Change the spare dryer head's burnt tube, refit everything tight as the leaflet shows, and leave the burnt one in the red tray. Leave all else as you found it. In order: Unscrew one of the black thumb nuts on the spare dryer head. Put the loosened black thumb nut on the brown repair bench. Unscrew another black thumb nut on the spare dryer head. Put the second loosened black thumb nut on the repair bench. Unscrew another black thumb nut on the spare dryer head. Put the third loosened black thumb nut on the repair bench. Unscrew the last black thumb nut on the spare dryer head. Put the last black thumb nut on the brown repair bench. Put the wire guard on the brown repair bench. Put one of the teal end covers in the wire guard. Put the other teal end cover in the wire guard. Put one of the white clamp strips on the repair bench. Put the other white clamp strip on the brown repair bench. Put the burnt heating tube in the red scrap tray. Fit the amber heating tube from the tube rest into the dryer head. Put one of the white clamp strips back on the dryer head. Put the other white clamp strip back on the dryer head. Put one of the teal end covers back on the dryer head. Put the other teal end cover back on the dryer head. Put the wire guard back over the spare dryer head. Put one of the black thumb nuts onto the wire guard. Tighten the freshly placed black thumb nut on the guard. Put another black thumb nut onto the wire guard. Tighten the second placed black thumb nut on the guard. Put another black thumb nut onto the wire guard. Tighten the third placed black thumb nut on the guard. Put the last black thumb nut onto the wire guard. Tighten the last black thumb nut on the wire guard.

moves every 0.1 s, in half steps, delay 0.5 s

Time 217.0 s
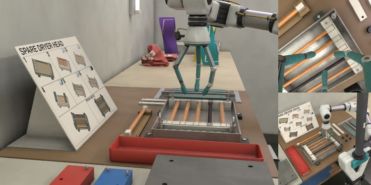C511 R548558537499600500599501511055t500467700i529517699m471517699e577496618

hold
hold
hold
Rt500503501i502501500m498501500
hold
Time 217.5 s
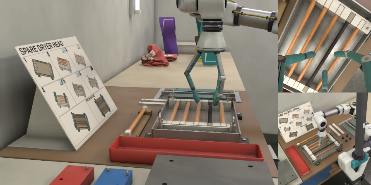C511 R554560523500600501598500480055t500467700i529517699m471517699e572494608

Rt500503500
Rt500505500
Rt500505500
Rt500504500
Rt500505499
Rt500505499
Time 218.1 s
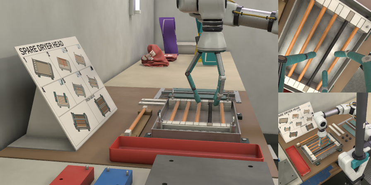C511 R554560523500600500598500479055t500469701i531518699m469518699e572494609

hold
Rt500504500
Rt500503500
Rt500504500
Rt500504500
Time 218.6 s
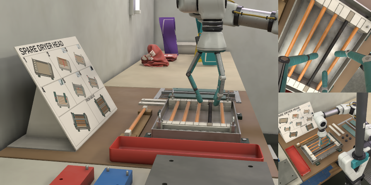C511 R554560523500600500598500479051t500476700i531518699m469518699e572494609

hold
R501508497t500501500
R501524497
R501536497
R501540497
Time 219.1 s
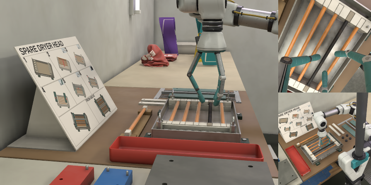C511 R554560523500600500598500479047t500483700i531518699m469518699e572494608

R502536499
R502532499
R503526496
hold
hold
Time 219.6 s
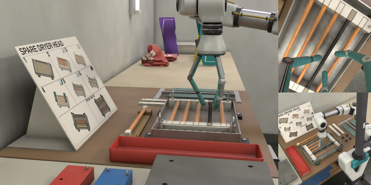C511 R554564522500600500598500479045t500484700i531518699m469518699e571497609

hold
hold
Rt500510497i495497500m505497500
hold
R502498499t500510497i495497500m505497500
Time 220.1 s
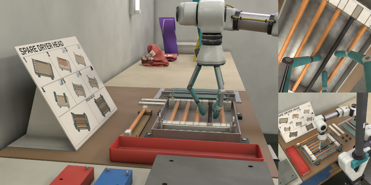C511 R554570522500600500598500479045t500484700i531518699m469518699e571500609

Rt500509496i496497500m504497500
Rt500510496i497498500
Ri495497500m504497500
Rt500508497i495496500m505496500
Ri495495500m505495500
Ri495494499m505494499
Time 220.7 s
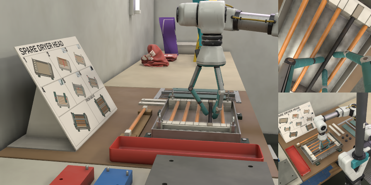C511 R554570522500600500598500479032t500494697i526515699m474515699e571500609

Ri495493498m505493498
Ri497493498
hold
hold
R501492497
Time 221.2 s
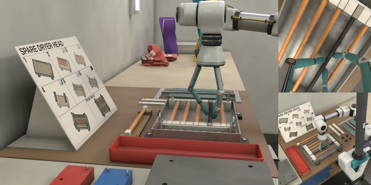C511 R554570523500600500598500479027t500495696i523515700m476515700e571500609

R501486497
R501476497
R501468497
R501462497
R501462497e505476502
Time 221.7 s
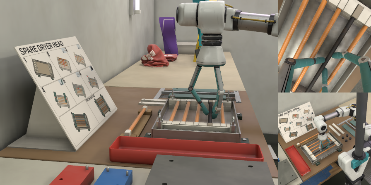C511 R554570523500600500598500479027t500495696i523514700m477514700e571500609

R501472497
hold
hold
hold
R500474491500498500500
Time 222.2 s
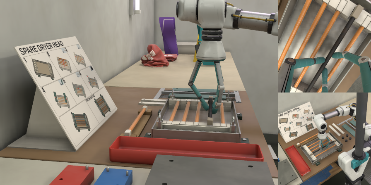C511 R554565522500600500598500479027t500495696i523514700m477514700e572497609

R494452479500492500500
R478440444500466500500
R464446408502438499500
R452462381502416499500
R445480366502406499500
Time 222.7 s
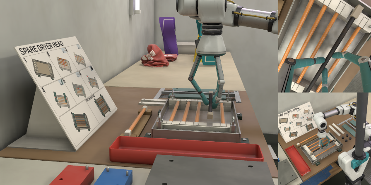C511 R554562522500600500598500479027t500495696i523514700m477514700e572495608

R442494361502404499500
R441502359502402499500
R443504358502402499500
R445508362502402499500
R446516368500406500500
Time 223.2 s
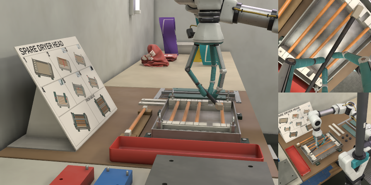C511 R547552508501600501599499515027t500495696i523514700m477514700e564491589

R450528377500410500500
R457546394500420500500
R465562414500432500500
R477570442500454500500
R485568467
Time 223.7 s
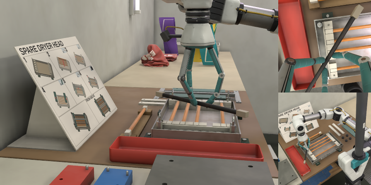C511 R535553479502600504566496575027t500495696i523514700m477514700e560492558

R495548487
hold
R502506499
hold
hold
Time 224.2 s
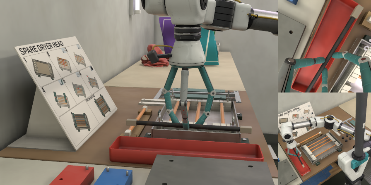C511 R527564460502600505522495597027t500495696i523514700m477514700e561499538

hold
hold
R502498504
hold
R502498504
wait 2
R506510508
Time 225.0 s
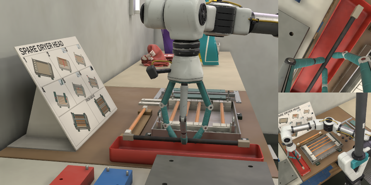C511 R527569459501600505520495598027t500495696i523514700m477514700e561500538

R507522514503500501500
R507536514
R506542508
R505538502
R502530499
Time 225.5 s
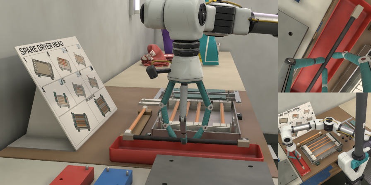C511 R527569459501600505521495598027t500495696i523514700m477514700e561501538

R502518499
hold
hold
Ri500500499
Ri499499499m503495499
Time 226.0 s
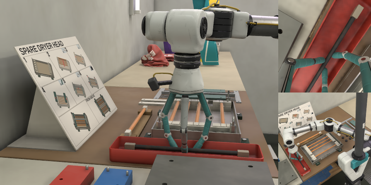C511 R528577461501600506521494598027t500495696i523514700m477514700e560504540

hold
Rt500495500i507501500m494504500
Rt500496499i508500500
Ri509499500m494504500
Rt500497500i505501500m493504500
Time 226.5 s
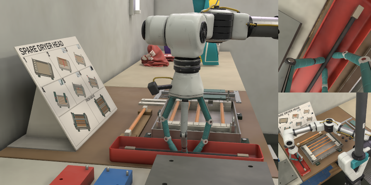C511 R528578461501600506521494598027t500496696i524516700m477514700e560505540

Rt500498501i500501500m493503501
Rt500499501i498502500m494502501
Rm498500502
Ri498500500m502498501
Rm505496500
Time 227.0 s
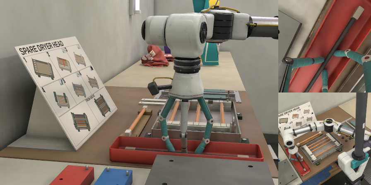C511 R528579461501600506521494598040t500491695i532516700m471518700e560505540

Rm507495499
Rm509495498
Rm507497498
Rm504500499
Rm498502500
R503494501m495503501
R503476501
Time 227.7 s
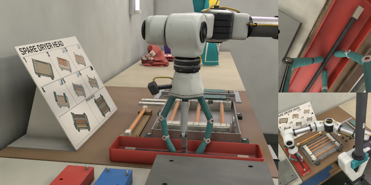C511 R528578461501600506520494598038t500490696i530518700m472516700e560505540

R503454501t500498502m496502501
R503432501t500497502i501500500m497501500
R500418504500504500500t500496502
R492400524499518503500t500497502m498500500
R484390551500534504500
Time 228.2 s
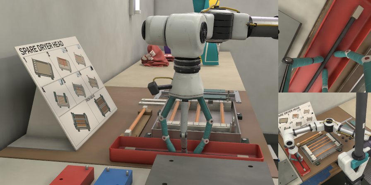C511 R528578461501600506521494598038t500490696i530518700m473517699e560505540

R471404589499558507500t500498501
R462434618498576510500t500499500
R452470639497588511500
R449494650495592512500
R448508653495594512500
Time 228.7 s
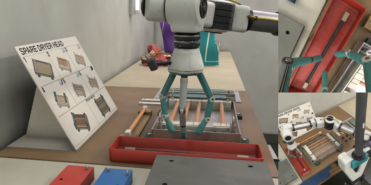C511 R525558466499600505532495595044t500485699i530517700m470518700e561495543

R450514652494594510500
R451518651492594511500
R450520647492594511500
R452522639491590509500
R456528628491582509500
